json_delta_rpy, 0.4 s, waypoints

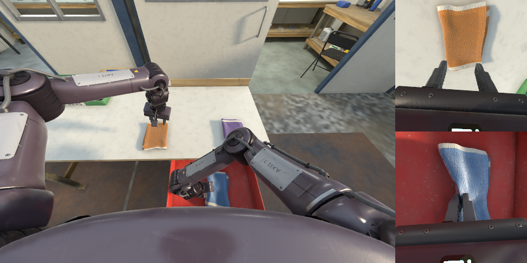R 302 -64 736, 25 -46 -85, 0 -88 48, 6. L 564 203 986, 19 25 -95, 4 97 26, 50. Base. Head 0 54. Camera 129 1 1508, 58 0 -82, 0 -100 0

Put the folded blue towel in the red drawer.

{"right": {"position": {"x": 0.6, "y": 24.8, "z": -16.9}, "rotation": {"roll": 4.0, "pitch": 0.1, "yaw": -0.1}, "grip": 0.04}, "left": {"position": {"x": 0.0, "y": 0.1, "z": 0.0}}}
